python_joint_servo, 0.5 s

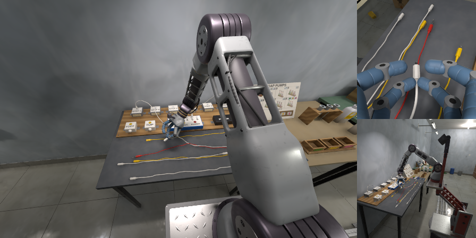R joints -6 53 103 48 60 -60, 672 207 116, -39 60 -70, 87 48 -7, 22, tips 18 -19 131, 18 19 130, -18 8 146, -18 -9 146. Torso joints 517. Base. Head -6 45. Camera 231 182 692, 71 -7 -70, -10 -100 0
arm.servo_j([-0.102, 0.930, 1.796, 0.834, 1.039, -1.042])
arm.gripper.move(0.022)
arm.move_thumb(0.018, -0.019, 0.131)
arm.move_index(0.018, 0.019, 0.130)
arm.move_middle(-0.018, 0.008, 0.146)
arm.move_ring(-0.018, -0.009, 0.146)
torso.move(0.517)
base.move(0.000, 0.000, 0.000)
head.move(-0.100, 0.780)

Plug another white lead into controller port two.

arm.servo_j([-0.185, 0.875, 1.639, 0.418, 1.007, -0.614])
arm.move_index(0.018, 0.020, 0.131)
arm.move_middle(-0.018, -0.004, 0.140)
arm.move_ring(-0.018, 0.005, 0.138)
head.move(-0.101, 0.780)
